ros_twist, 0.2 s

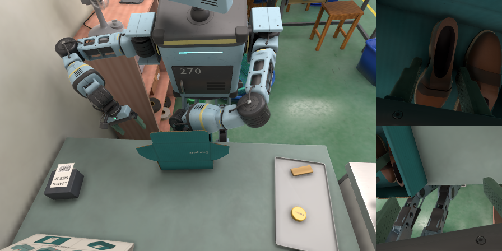R 316 -308 507, 5 35 -94, 5 -94 -35, 110. L 356 -83 371, 23 1 -97, 7 -100 1, 46. Base. Camera 872 75 1280, -60 -13 -79, -10 99 -9

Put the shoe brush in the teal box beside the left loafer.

right_twist: {linear: {x: 0.000, y: 0.000, z: 0.000}, angular: {x: 0.00, y: 0.00, z: 0.00}}
right_gripper: {position: 0.110}
left_twist: {linear: {x: -0.011, y: 0.000, z: 0.149}, angular: {x: 0.00, y: 0.00, z: 0.00}}
left_gripper: {position: 0.046}
cmd_vel: {linear: {x: 0.000, y: 0.000}, angular: {z: 0.00}}
